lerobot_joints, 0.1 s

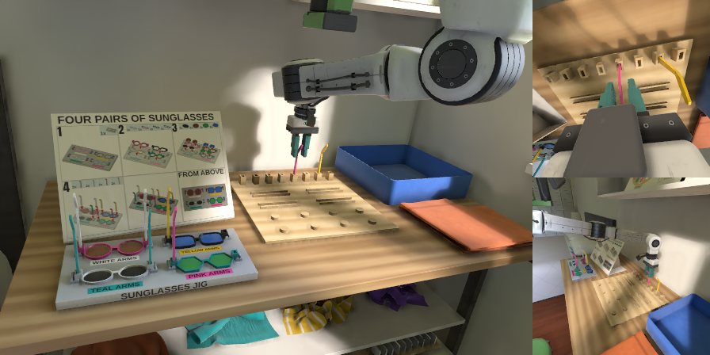R joints -28 76 86 43 -78 -81 -23, 977 19 120, 2 0 -100, 12 -99 0, 25. Torso joints 459. Base. Camera -172 419 508, 90 -23 -37, -21 -97 9
{"j1.pos": -27.9, "j2.pos": 76.3, "j3.pos": 86.2, "j4.pos": 43.5, "j5.pos": -77.5, "j6.pos": -81.4, "j7.pos": -22.8, "grip.pos": 27, "t1.pos": 458.9, "forward.pos": 0.0, "left.pos": 0.0, "turn_left.pos": 0.0}

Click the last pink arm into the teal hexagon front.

{"j1.pos": -27.0, "j2.pos": 74.2, "j3.pos": 86.0, "j4.pos": 41.1, "j5.pos": -76.3, "j6.pos": -79.3, "j7.pos": -21.5, "grip.pos": 27, "t1.pos": 458.9, "forward.pos": 0.0, "left.pos": 0.0, "turn_left.pos": 0.0}
